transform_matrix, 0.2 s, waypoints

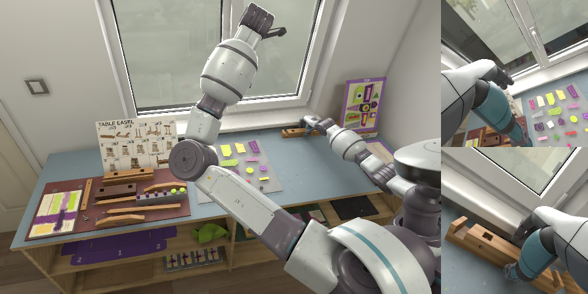R 1006 -487 48, 35 -9 -93, 90 -23 36, 49, tips 21 22 153, 30 93 155, 6 89 154. L 786 139 652, 0 0 -100, -100 0 0, 119, tips 21 14 152, 30 -130 154, 6 -130 154. Base. Camera -36 579 1112, 68 -31 -67, -39 -92 2
right matrix: 0.242 0.904 0.353 1.006 0.970 -0.226 -0.085 -0.487 0.003 0.363 -0.932 0.048; gripper: 0.049; thumb: 0.021 0.022 0.153; index: 0.030 0.093 0.155; middle: 0.006 0.089 0.154
left matrix: 0.000 -1.000 0.002 0.786 -1.000 0.000 0.004 0.139 -0.004 -0.002 -1.000 0.652; gripper: 0.119; thumb: 0.021 0.014 0.152; index: 0.030 -0.130 0.154; middle: 0.006 -0.130 0.154
base: 0.000 0.000 0.000

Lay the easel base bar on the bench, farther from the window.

right matrix: 0.241 0.918 0.314 1.006 0.971 -0.228 -0.078 -0.487 0.000 0.323 -0.946 0.042; gripper: 0.051; thumb: 0.021 0.021 0.153; index: 0.031 0.093 0.155; middle: 0.006 0.093 0.155
left matrix: 0.000 -1.000 0.001 0.786 -1.000 0.000 0.004 0.139 -0.004 -0.001 -1.000 0.652
